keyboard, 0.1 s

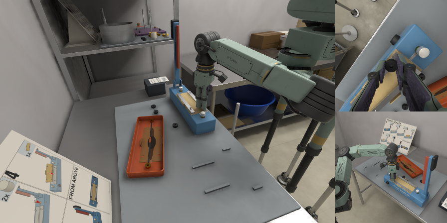R 130 375 625, -1 100 0, -56 0 -83, 22. Base. Camera 1281, -3 55 84, 100 6 0

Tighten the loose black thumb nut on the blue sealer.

> x21
